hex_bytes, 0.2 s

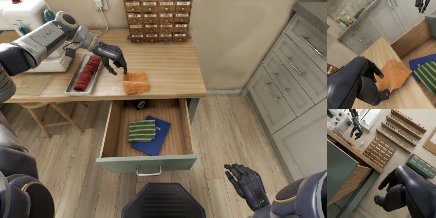R 241 575 120, -25 67 70, -22 -75 63, 6, tips 16 32 124, 16 61 125, 6 43 75, -10 40 66, -21 39 59. L -196 436 504, 14 99 0, -99 14 -2, 17, tips 15 -24 124, 15 -70 125, 6 -43 74, -10 -41 66, -21 -39 59. Base. Head 0 55. Camera 744, 0 82 57, 100 0 0

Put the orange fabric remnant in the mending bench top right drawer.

800800800800800800F048008008008008008008008008008008008008008008008147F985A7F07F3786CD17FF80F7FD8027F3801800800800800800800800800800800800800800800
